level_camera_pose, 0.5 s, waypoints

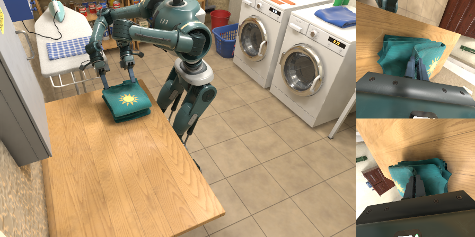R -373 828 1144, 32 72 -62, -29 70 66, 4. L -242 826 1198, 24 73 -64, 29 -69 -67, 7. Base. Camera 928, 0 68 74, 100 0 0
R407707536532572438471570566004 L439707550524573436529431433007 B500500500

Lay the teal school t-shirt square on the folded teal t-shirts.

R406709538532572438471570566001 L439708552524573436530431434007 B500501500
